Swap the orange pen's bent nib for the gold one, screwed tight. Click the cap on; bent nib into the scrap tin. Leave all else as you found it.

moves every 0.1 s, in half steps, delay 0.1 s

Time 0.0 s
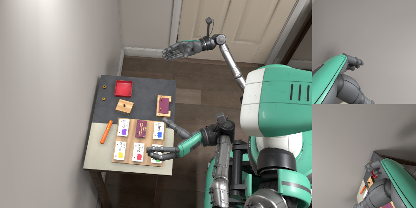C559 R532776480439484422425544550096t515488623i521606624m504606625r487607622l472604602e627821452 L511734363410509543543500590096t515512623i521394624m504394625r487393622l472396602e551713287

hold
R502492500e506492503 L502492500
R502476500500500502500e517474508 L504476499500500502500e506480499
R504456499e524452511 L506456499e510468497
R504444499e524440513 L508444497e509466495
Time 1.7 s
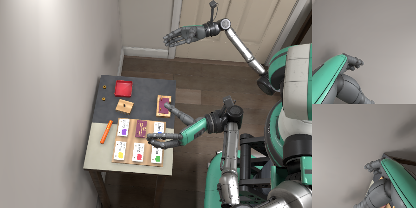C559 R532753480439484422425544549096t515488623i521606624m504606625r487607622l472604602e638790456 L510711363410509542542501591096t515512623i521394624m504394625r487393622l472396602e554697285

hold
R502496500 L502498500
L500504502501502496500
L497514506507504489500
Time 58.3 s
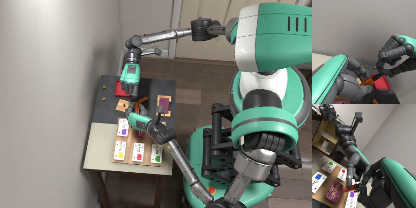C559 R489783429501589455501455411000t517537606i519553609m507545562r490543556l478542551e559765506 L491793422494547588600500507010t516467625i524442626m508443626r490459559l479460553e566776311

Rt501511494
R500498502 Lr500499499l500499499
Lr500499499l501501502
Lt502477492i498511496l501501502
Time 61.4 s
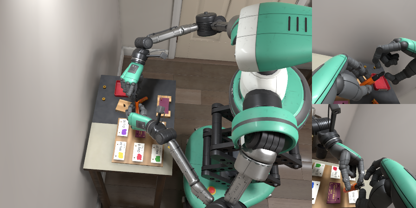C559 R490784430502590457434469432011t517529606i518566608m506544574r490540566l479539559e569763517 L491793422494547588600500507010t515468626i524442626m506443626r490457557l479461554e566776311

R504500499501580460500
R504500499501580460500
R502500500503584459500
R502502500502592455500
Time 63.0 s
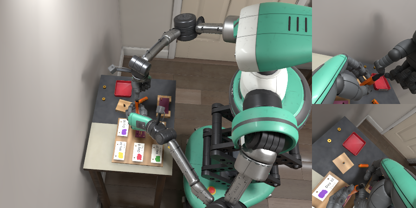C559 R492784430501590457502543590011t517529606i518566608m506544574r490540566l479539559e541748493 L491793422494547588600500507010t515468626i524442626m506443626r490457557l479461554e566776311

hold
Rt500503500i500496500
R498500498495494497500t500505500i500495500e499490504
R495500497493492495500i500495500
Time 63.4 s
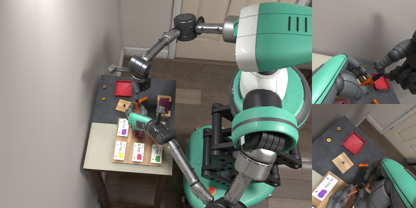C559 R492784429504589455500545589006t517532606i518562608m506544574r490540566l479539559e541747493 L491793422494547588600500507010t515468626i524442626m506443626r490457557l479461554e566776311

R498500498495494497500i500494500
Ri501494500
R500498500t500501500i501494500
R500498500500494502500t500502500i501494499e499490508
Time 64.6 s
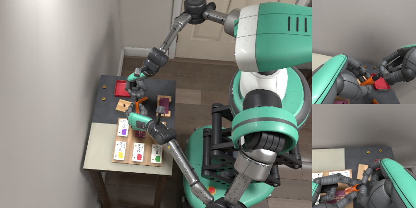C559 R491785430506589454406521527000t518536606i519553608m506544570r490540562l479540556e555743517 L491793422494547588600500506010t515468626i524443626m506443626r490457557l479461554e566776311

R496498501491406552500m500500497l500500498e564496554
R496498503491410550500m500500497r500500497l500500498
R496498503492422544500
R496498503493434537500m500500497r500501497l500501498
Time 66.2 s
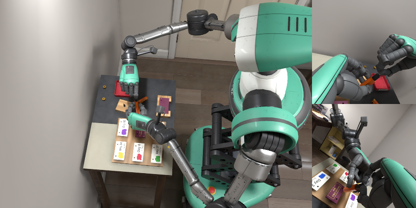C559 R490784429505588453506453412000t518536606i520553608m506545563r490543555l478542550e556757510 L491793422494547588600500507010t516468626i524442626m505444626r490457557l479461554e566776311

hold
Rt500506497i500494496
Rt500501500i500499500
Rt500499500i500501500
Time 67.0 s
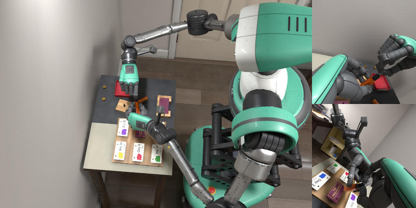C559 R489784429506588453505453412002t518533606i520557608m506545563r490543555l478542550e556757510 L491793422494547588600500507010t516468626i524442626m505444626r490457557l479461554e566776311

Rt500493501i499512499m500498507r500498506l501498505
Rt500497500i498508499m500498507r500498504l500498504
Ri498502500m500500506r501497504l501498506
Rm500501505r501498504
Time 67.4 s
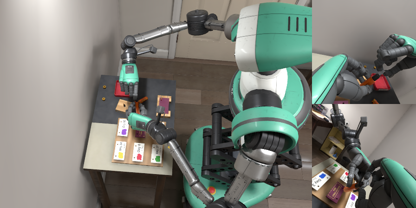C559 R489784429506588453505453412011t518528606i518566607m506543571r490540561l478539556e556757510 L491793422494547588600500507010t516468626i524442626m505444626r490457557l479461554e566776311

Rl501499504
R500500500501508496500m500500502r500500502
R500500500502526486500m500500501r499500502
R500502502502550473500
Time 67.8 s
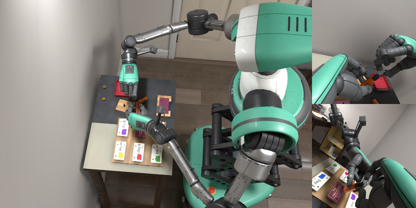C559 R489784429506588453491454412011t518529606i518566608m506544574r490539565l479539559e557757511 L491793422494547588600500507010t516468626i524442626m505444626r490457557l479461554e566776311

R501502504505574461500
R503500506506584457500r500501501e546460558
R505498503505578461500
R502498502503568465500
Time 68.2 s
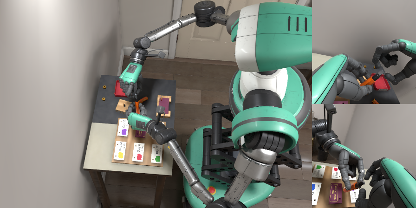C559 R489784430506589454439467428011t518529606i518566608m506544574r490540566l479539559e566751522 L491792422494547588600500507010t516468626i524442626m505444626r490457557l479461554e566776311

R502500500501564466500e507458523
R502500502502562467500
R504500501504562467500e495476507
R504500499505566463500
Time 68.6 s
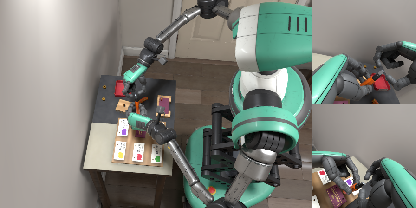C559 R490785430506588454408486463011t518529606i518566608m506544574r490540566l479539559e567744525 L491793422494547588600500507010t516468626i524442626m505444626r490457557l479461554e566776311

R502498500507578459500
R502500500506588455500
R502500500507594451500
R502500500507596449500e433500440
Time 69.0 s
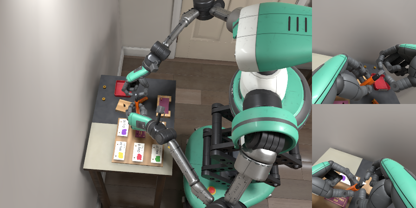C559 R490785430505588453404517522011t518529606i518566608m506544574r490540566l479539559e559745519 L491793422494547588600500507010t516468626i524442626m505444626r490457557l479461554e566776311

R502498498507598449500
R504498497509598448500
R506498497509596446500e436500418
R503498495507590449500e446484429
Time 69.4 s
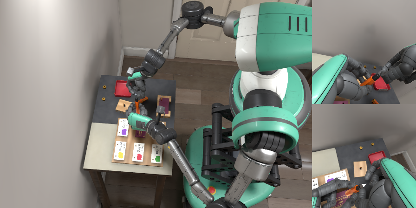C559 R491784430504588453452543576011t518529606i518566608m506544574r490540566l479539559e546745505 L491793422494547588600500507010t516468626i524442626m505444626r490457557l479461554e566776311

R503498495505574459500e458468447
R504498497504552471500e473466467
R502498500502526484500
hold
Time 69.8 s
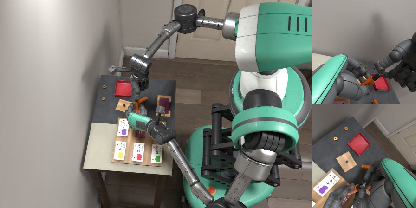C559 R491784430505589454495546588011t518529606i518566608m506544574r490540566l479539559e540740497 L491793422494547588600500507010t516468626i524442626m505444626r490457557l479461554e566776311

hold
R498498500497496496500t500501500i500499500e496492501
R498498498497496492500t500505500i501495500e496486499
R498498498497498492500
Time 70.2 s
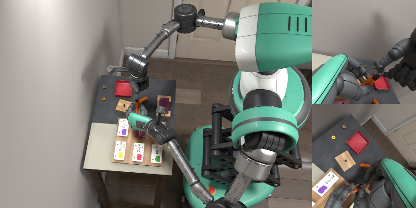C559 R491784429509588453495548588009t518530606i518565608m506544574r490540566l479539559e539739497 L491793422494547588600500507010t516468626i524442626m505444626r490457557l479461554e566776311

Ri501495500
Ri500495500
R500500500500496502500t500501500i500495500
R500500502497480510500t500501500i500495500e506488517
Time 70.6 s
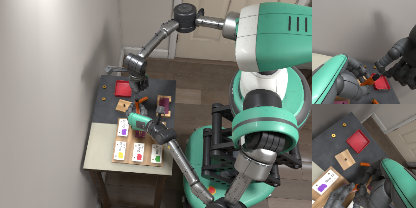C559 R491784429510587452495548587002t518534606i518558608m506544574r490540566l479539559e539738496 L491793422494547588600500507010t516468626i524442626m505444626r490457557l479461554e566776311

R500500502495460521500t500503500i501495500
R501500504491436536500t500503500i501495500
R501502504490416546500t500503500i501495500
R499500504489408552500t500502498i500497498
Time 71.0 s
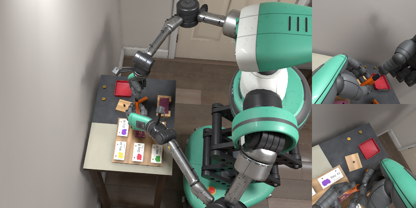C559 R491784430511587452449546572000t518535607i519554609m506544574r490540566l479539559e545737506 L491793422494547588600500507010t516468626i524443626m505444626r490457557l479461554e566776311

R498500502487406554500t501506496i501494495m500500497r500500497l500501498
R498500500487406554500t501510493i502491492l501500497
R498498500487406552500i502491493m500500497r500500497l501501497
R498498500487410550500t501512494i502489494m500500497r500500497l501501497
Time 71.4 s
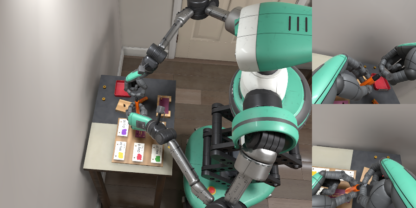C559 R490784430511587453404521516000t518535606i519554608m506544571r490540563l479539557e558740520 L491793422494547588600500507010t516468626i524443626m505444626r490457557l479461554e566776311

R496498503486416548500m500500497r500500497e545500536
R496498503488424544500m500500497r500500497l500500498
R494498501491434540500m500500497r500501497l500500498
R494498501491440536500
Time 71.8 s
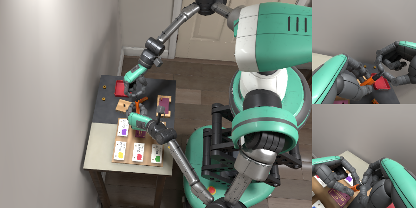C559 R490784429510588453411487456000t518536606i520553608m506544567r490541559l479540553e564740525 L491793422494547588600500507010t516468626i524442626m505444626r490457557l479461554e566776311

R494498501490440534500m500500497r500501498l500501498
R496498499490438534500e499554480
R496498499491438536500i501490493m500500497r500501498l500501498e497576464
R498498498491430540500
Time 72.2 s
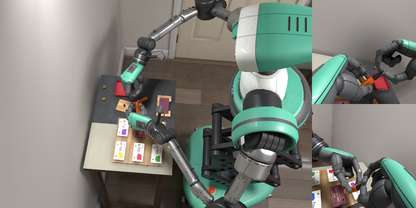C559 R489784429510587452445465424000t517535607i519553608m506544564r490541557l478541551e564750521 L491793422494547588600500507010t517468626i524442626m505444625r490457557l479461554e566776311

R498498498490418546500
R497498496490420542500m500501499r499501499l500501500
R499496496490434534500
R500496498495458521500
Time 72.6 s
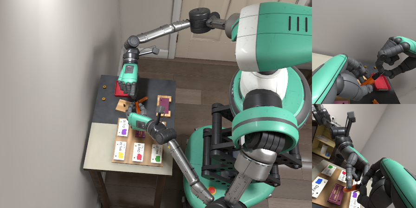C559 R489784429510587452500452413000t518535607i519554608m506545563r490542556l478542551e557757510 L490793422494547588600500507010t517468626i524442626m505445625r490457557l479461554e566776311

R500496498497480508500
hold
R500498500
Rr500501500
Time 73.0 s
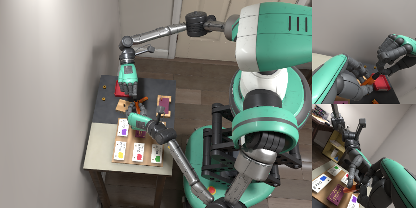C559 R489784429511587452506451413000t518535607i519554608m506545562r490542556l478542551e555757508 L491793422494547588600500507010t517468626i524442626m505445625r490457557l479461554e566776311

Rt501506497i501495497
Rt500499500i500500501r500499500
Ri500501500r500499500
Rt500498500i500502500
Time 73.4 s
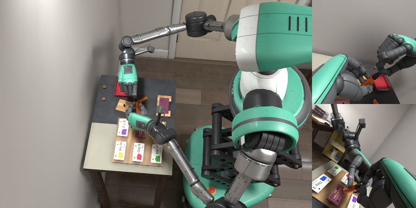C559 R489783429511587452505451413000t518534607i519554609m506545562r490542556l478542551e554757508 L491793422494547588600500507010t517468626i524442626m505445625r490457557l479461554e566776311

Rt500497500i500503500
Rt500496500i500504500
Rt499492500i498510499m500499505r500498502l500500502
Rt499495500m500498507r500499506l501498505
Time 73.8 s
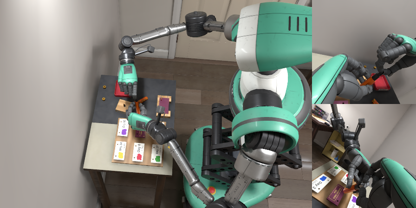C559 R489783429511587452505451413007t518530607i518559608m506544563r490542557l478542551e554757507 L491793422494547588600500507010t517468626i524442626m505444625r490457557l479461554e566776311

Rt500499500m500498508r500500505l501496505
Ri500502500m500500506r500500504l501498505
Rm500501505r500500502l500500502
Rr500500502l500500502
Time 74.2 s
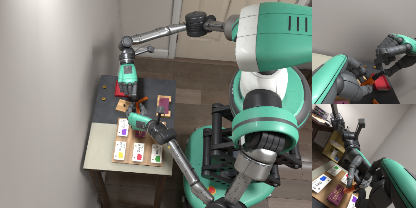C559 R489783429511587452505451413011t518528607i518565608m506543573r490541563l478540557e554757507 L491793422494547588600500507010t517468626i524442626m505444625r490457557l479461554e566776311

R500500500501512494500r500500502l500500502
R500500502504532483500r500500502
R501500504506556471500r500500502
R501502504508576458500
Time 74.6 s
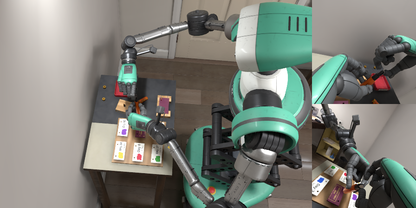C559 R489784429511587452481455413011t518529607i518565608m506544574r490541565l478539559e559757512 L491793422494547588600500507010t517468626i524442626m505444625r490457557l479461554e566776311

R503500504508582455500e543462561
R504498501508576458500
R502498502507568463500r500499501
R502498500507564465500
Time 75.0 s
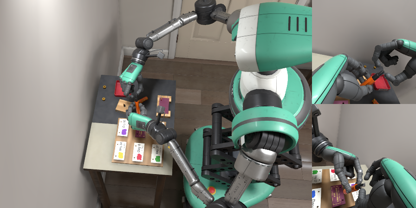C559 R489784429511587452427474437011t518529607i518565608m506544574r490541566l478539559e565749523 L491793422494547588600500507010t517468626i524442626m505444625r490457557l479461554e566776311

R504500499507564463500e496454515
R504500501507566463500
R502500502508572458500
R502500500510580454500
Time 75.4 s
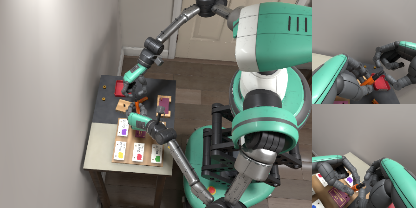C559 R490784430511587452401505485011t518529607i518565608m506544574r490540566l478539559e564742524 L491793422494547588600500507010t517468626i524442626m505444625r490457557l479461554e566776311

R500498500512588452500
R500498500513592450500e441494452
R502498500513594448500
R504498497513596446500
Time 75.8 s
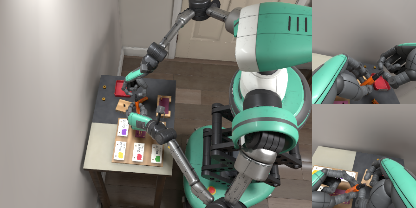C559 R490784430510587451415533541011t518529607i518565608m506544574r490540566l478539559e553742515 L491793422494547588600500507010t517468626i524442626m505444625r490457557l479461554e566776311

R504500497513596446500e433492422
R502498498515594446500
R504498497511582450500e452484430
R503498495509564460500e465472450
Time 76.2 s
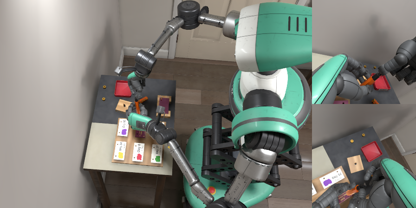C559 R491784430510587452474549583011t518529607i518565608m506544574r490540566l478539559e542740500 L491793422494547588600500507010t517468626i524442626m505444625r490457557l479461554e566776311

R502498498507540477500
R502498500503518490500e490486487
hold
hold
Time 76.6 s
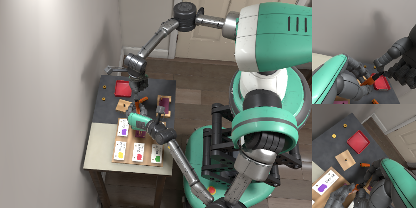C559 R491783429510587452495548587011t518529607i518565608m506544574r490540566l478539559e539736497 L491793422494547588600500507010t517468626i524442626m505444625r490457557l479461554e566776311

R502500500499502496500t500501500i500499500
R500500500502518486500t500505500i501495500e490478487
R498498500505532475500e482460474
R498496500503526479500i501495500
